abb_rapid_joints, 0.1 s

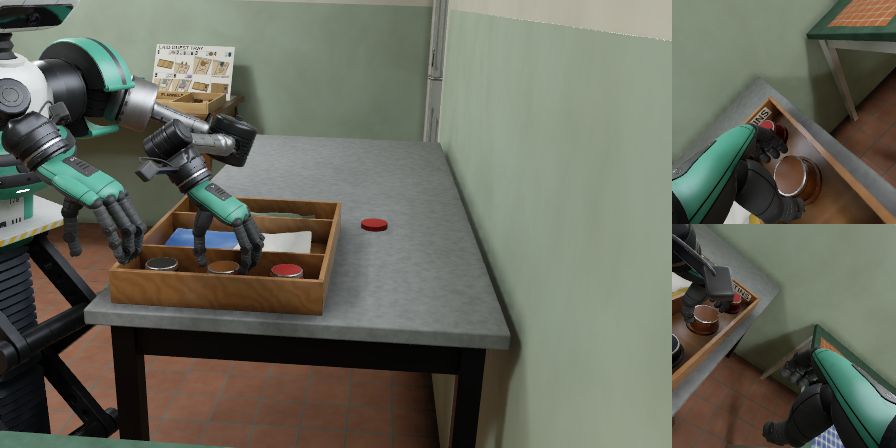R joints 104 74 -87 138 70 -69 50, 421 -160 990, 1 1 -100, 94 33 1, 63, tips 15 8 125, 21 86 126, 3 86 125, -12 86 122, -27 88 109. L joints 70 38 -71 124 34 -99 82, 464 67 898, 0 -1 -100, -99 -16 0, 62, tips 14 -8 124, 21 -85 126, 4 -85 125, -13 -86 121, -27 -88 110. Torso joints 225. Base. Camera 1070 -822 1325, -39 86 -32, 91 42 3
T_ROB_R: MoveAbsJ [104.2,73.9,-86.9,138.5,69.7,-68.6,50.0], vmax, fine, tool0;
T_ROB_R: g_MoveTo 63.0;
T_ROB_R: Set_thumb [15.0,7.7,124.6];
T_ROB_R: Set_index [21.4,85.6,125.6];
T_ROB_R: Set_middle [3.4,85.9,124.8];
T_ROB_R: Set_ring [-12.3,85.6,122.0];
T_ROB_R: Set_little [-27.3,87.5,109.4];
T_ROB_L: MoveAbsJ [69.9,38.2,-71.0,123.7,34.2,-98.7,81.9], vmax, fine, tool0;
T_ROB_L: g_MoveTo 62.5;
T_ROB_L: Set_thumb [14.5,-7.5,124.4];
T_ROB_L: Set_index [21.3,-84.9,125.5];
T_ROB_L: Set_middle [4.3,-85.2,125.1];
T_ROB_L: Set_ring [-12.6,-85.5,121.3];
T_ROB_L: Set_little [-27.1,-87.8,109.6];
Set_torso [225.1];
Set_base [0.0,0.0,0.0];

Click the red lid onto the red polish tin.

T_ROB_R: g_MoveTo 63.1;
T_ROB_R: Set_thumb [15.5,7.1,124.6];
T_ROB_R: Set_index [21.4,85.8,125.6];
T_ROB_R: Set_middle [3.4,86.5,124.8];
T_ROB_R: Set_ring [-12.3,85.4,122.0];
T_ROB_R: Set_little [-27.2,87.5,109.4];
T_ROB_L: MoveAbsJ [71.3,38.4,-68.8,124.6,36.7,-100.7,80.8], vmax, fine, tool0;
T_ROB_L: Set_thumb [14.6,-7.5,124.4];
T_ROB_L: Set_index [21.3,-85.1,125.5];
T_ROB_L: Set_ring [-12.5,-85.4,121.3];
Set_base [0.0,0.1,0.0];
